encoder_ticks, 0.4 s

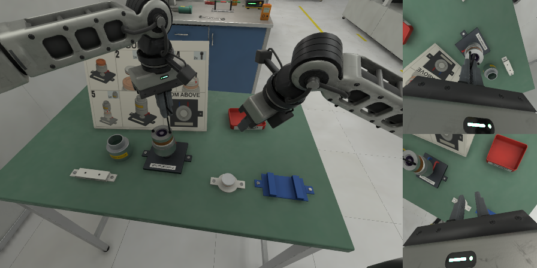R joints 50 56 -45 131 -117 92 39, 413 -195 182, 40 15 -91, 37 -93 1, 24. L joints 92 9 -87 75 -90 94 -92, 485 -4 195, 1 0 -100, -38 93 0, 3. Torso joints 470. Base. Head -12 47. Camera 118 -16 493, 67 -14 -73, -21 -98 0
2622,2686,1531,3535,716,3096,2496,24,3093,2151,1058,2899,1029,3113,1001,3,470,0,0,2048,1912,2583

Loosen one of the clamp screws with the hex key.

2621,2686,1531,3535,717,3096,2496,24,3095,2148,1055,2894,1031,3116,1606,0,470,0,0,2048,1912,2583
